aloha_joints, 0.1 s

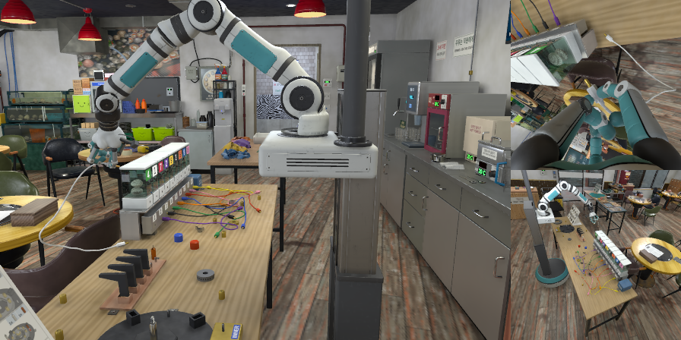R joints 3 43 87 -37 40 -1, 722 -135 1161, 23 -40 -89, 91 42 4, 39, tips 0 28 100, 13 -1 143, 16 22 108, -16 22 109, -12 -1 143. Torso joints 919. Base. Camera 64 1146 1418, 12 -97 -21, -99 -12 -1
[0.056, 0.750, 1.526, -0.652, 0.698, -0.011, 0.25, 0.000, 0.028, 0.100, 0.013, -0.001, 0.143, 0.016, 0.022, 0.108, -0.016, 0.022, 0.109, -0.012, -0.001, 0.143, 0.919, 0.000, 0.000, 0.000]

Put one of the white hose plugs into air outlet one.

[0.084, 0.684, 1.545, -0.558, 0.675, 0.027, 0.24, 0.000, 0.028, 0.099, -0.002, 0.000, 0.135, 0.016, 0.022, 0.108, -0.016, 0.022, 0.109, 0.002, 0.000, 0.136, 0.919, 0.000, 0.000, 0.000]
